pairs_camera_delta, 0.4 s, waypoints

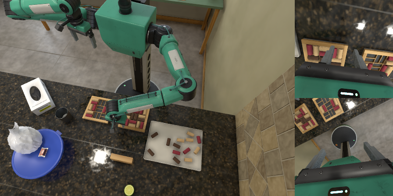R -329 -297 877, 0 50 87, -89 -40 22, 110. L -174 161 1004, -2 51 86, -97 -21 10, 53. Base. Camera 1049, 0 -50 -87

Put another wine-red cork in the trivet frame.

R: position x=+1 y=+0 z=-1 | L: position x=+140 y=+52 z=-29 rotation rx=+0.1 ry=+0.8 rz=+0.8 | base forward=+0 left=+0 turn_left=+0.0
